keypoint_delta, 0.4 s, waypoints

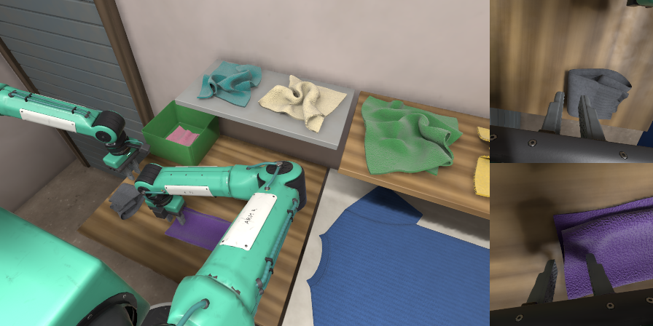R -237 781 432, 12 99 -4, 94 -13 -32, 39. L -385 692 559, 1 100 0, -41 0 -91, 20. Base. Camera 808, -1 75 66, 100 1 0

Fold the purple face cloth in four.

R502500500 L501500500 B500500500
